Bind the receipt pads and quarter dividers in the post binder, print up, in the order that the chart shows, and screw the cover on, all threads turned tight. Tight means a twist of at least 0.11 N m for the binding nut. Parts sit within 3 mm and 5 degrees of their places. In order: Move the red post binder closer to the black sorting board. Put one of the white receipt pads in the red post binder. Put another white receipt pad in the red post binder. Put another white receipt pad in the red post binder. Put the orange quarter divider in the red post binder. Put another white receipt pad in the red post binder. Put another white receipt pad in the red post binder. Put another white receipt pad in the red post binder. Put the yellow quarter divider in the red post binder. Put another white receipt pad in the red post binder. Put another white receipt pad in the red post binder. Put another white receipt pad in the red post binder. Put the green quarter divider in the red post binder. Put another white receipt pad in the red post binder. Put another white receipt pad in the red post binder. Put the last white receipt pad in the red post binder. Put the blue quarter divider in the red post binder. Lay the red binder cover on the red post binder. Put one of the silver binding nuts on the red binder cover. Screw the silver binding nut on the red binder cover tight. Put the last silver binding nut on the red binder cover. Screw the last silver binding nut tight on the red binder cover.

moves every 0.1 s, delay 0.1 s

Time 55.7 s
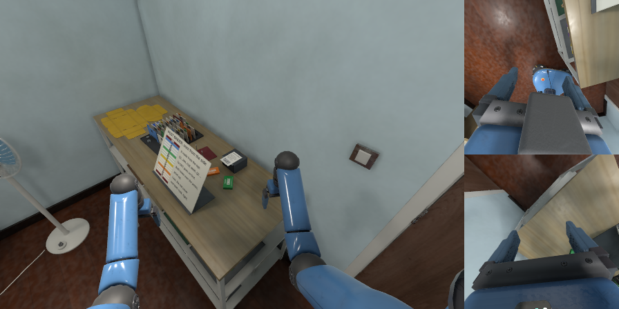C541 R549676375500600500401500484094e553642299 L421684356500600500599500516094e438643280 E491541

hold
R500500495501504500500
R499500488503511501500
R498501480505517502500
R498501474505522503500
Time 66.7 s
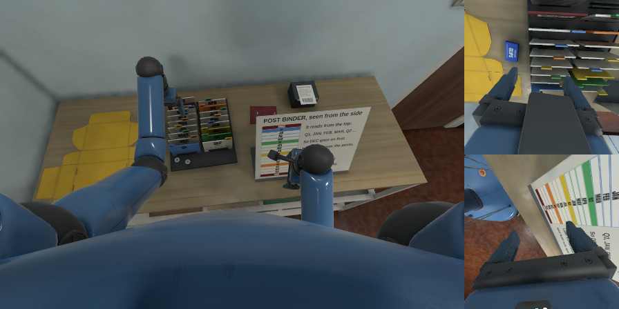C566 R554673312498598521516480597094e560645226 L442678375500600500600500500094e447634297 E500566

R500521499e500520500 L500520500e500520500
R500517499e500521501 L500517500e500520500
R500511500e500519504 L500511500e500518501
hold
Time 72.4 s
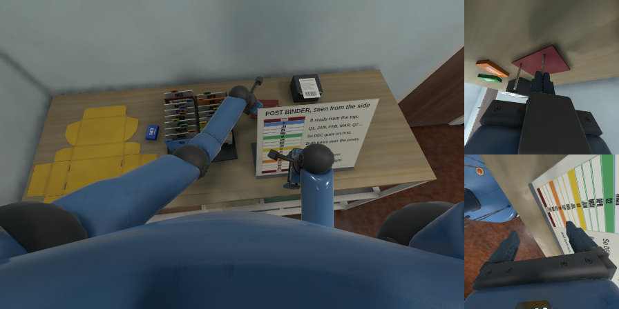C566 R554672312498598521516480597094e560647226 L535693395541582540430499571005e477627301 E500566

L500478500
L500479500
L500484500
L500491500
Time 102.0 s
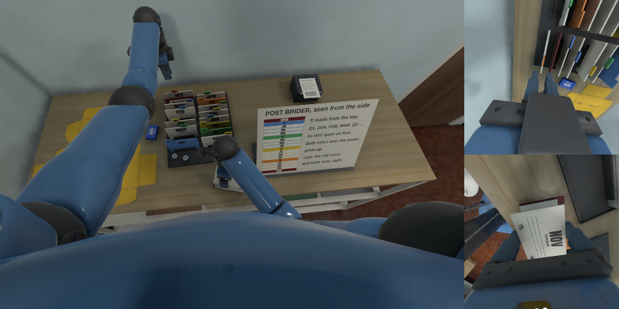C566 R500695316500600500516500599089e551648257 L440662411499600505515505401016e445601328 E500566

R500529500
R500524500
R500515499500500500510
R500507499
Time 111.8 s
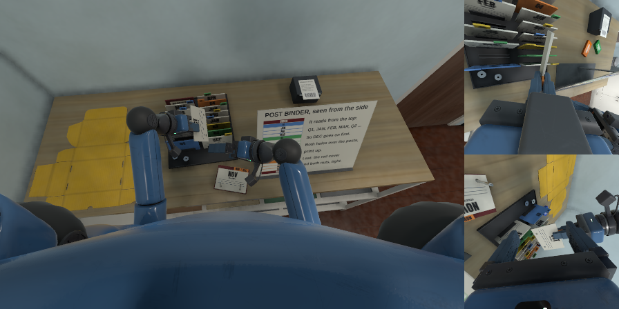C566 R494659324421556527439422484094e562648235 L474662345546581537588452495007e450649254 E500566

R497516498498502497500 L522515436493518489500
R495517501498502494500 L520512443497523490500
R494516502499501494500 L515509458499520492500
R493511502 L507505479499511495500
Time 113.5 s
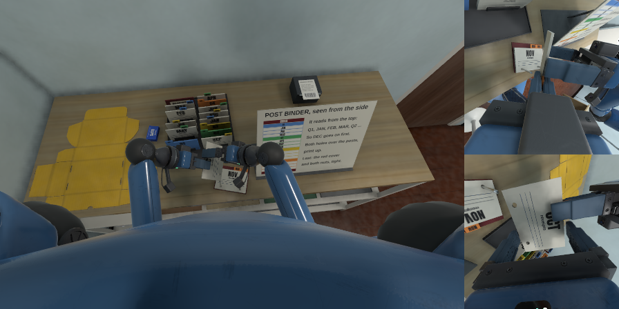C566 R488671325428564526432428489094e563649239 L484669316568573512573437473007e452648233 E500566

R500500499500500500500
R500499499500500500460
R500499499500500500490
R500500500500500500490 L500500500500500500513
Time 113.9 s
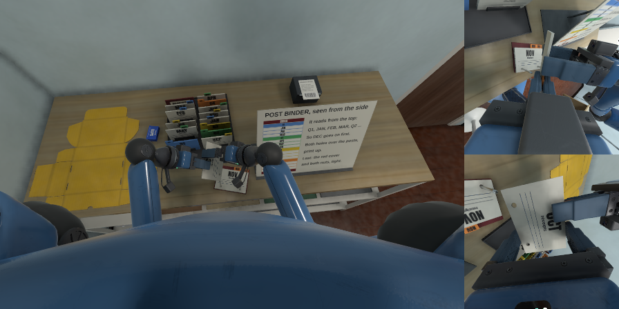C566 R488671326428564526432428489089e563649239 L484668316568573511573437473007e452648233 E500566

R500500500500500501490
hold
R500499500500500500500
hold
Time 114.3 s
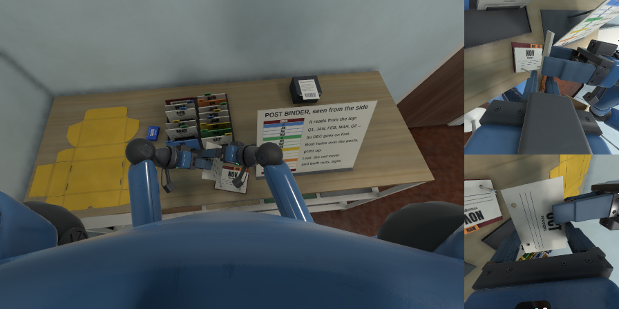C566 R488671325427564526432427489089e563649239 L484669316568573511573437473020e453648233 E500566

hold
L500499500
R501501500 L497496499
R503503500 L492492499
R505505500 L488488498
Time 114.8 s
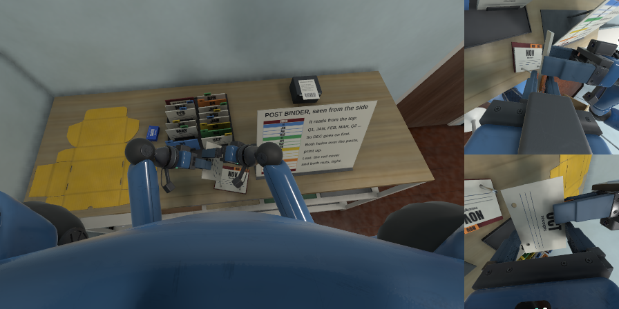C566 R488671326428564526432428489089e563649239 L483668316568573511573437473020e453648233 E500566

R506506501499501500500 L486485500501500501500
R507509501492508498500 L486486515503502502500
R508513502484517496500 L487490532506505504496
R509515502479523495500 L490498546508510508500
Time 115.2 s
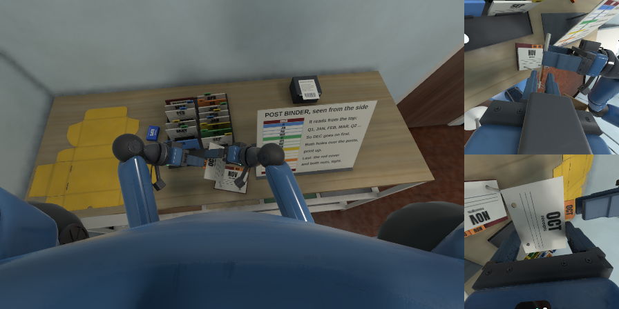C566 R491675326430566526431428496089e563649238 L477662318567573513573438471020e453649238 E500566

R509516502477527493500 L494505555510514512500
R510516501477529492500 L497510561511518516500
R510514500477530491500 L498515563511522519500
R509513498478531490500 L500518563510526520500
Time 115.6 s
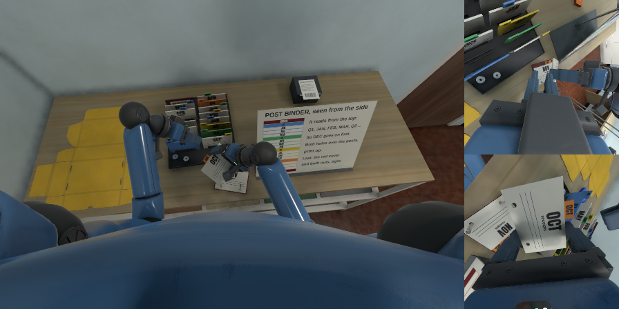C566 R495681326448581526433442546089e562649241 L474664341556582511574457448016e449648262 E500566

R508512497480532490500 L501519563509528521500
R507511497482532489500 L500520564508528521500
R507510497483532489500 L499520564507527521500
R506508496484532489500 L499519560506524520500
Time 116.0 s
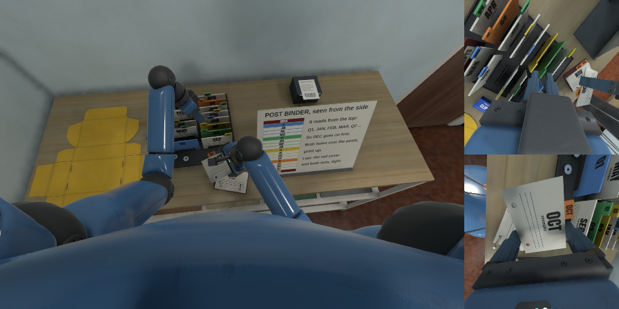C566 R498687325472594518459471587089e558649250 L474672369532595504554485417016e452639290 E500566

R504506495485531489500 L499517554505522518500
R503504495488529490500 L498514548505520516500
R503503495491526491500 L498511541504517514500
R502501497494517494500 L499507525503510509500
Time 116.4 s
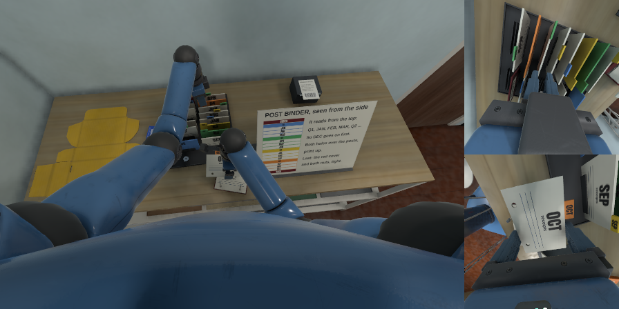C566 R500690324494600505502496600089e551648258 L473680393507600503524502403016e459622312 E500566

L500502509
L500501500501501501500
hold
L500500499501500500500
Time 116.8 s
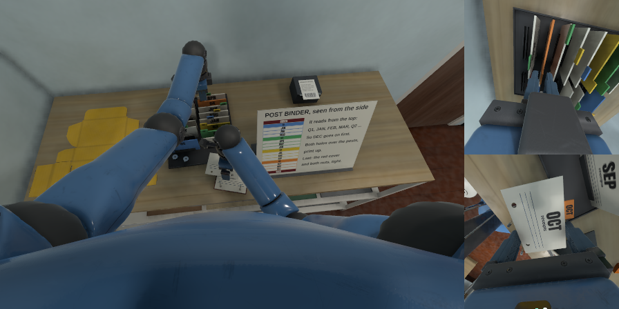C566 R501691323500600500517500599089e549648261 L473681400499600505514505401016e461615318 E500566

hold
R500500500
hold
R500500499 L499500500
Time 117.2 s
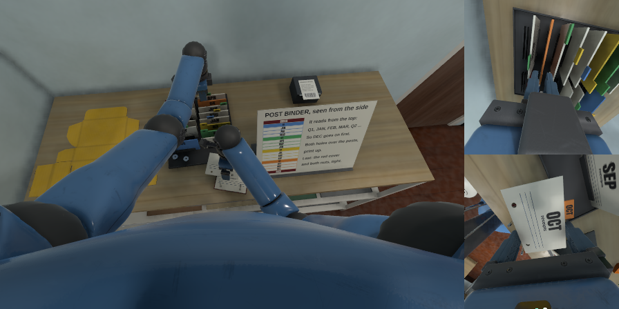C566 R501691323500600500517500599089e549648261 L473681400499600506514506401016e462616318 E500566

R506500493 L499502500
R513499485 L500505500499499500500
R516499482 L500510500
R516500484 L500515500
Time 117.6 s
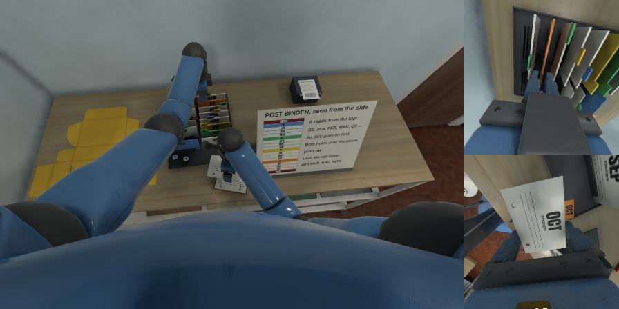C566 R504691320500600500517500599089e552648258 L473683400499600505515505401016e462615318 E500566

R511501489499500500500 L500519500
R506503494 L500519500
R503505497 L500515499
R501505499 L500509498500500500484
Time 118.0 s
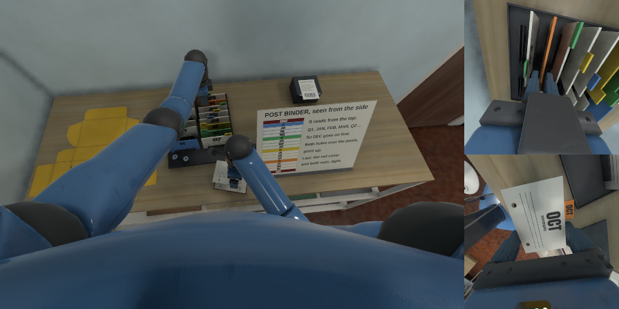C566 R508691315499600499517501599089e555649253 L473691400499600505515505401016e462612321 E500566

R500505500 L501504497
R500505500
hold
hold
